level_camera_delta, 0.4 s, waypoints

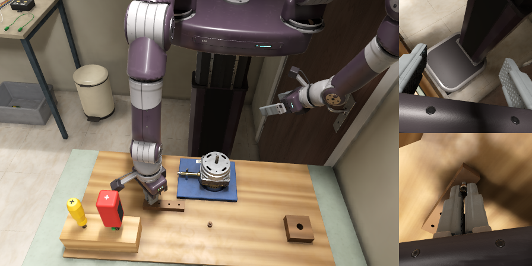R -89 748 421, 0 100 -2, -68 1 73, 8. L 289 600 699, -49 71 51, 72 -1 70, 94. Base. Camera 800, 5 73 68, 100 -7 0

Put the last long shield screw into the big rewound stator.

R501469502500500500492 L500500500500500500500 B500500500
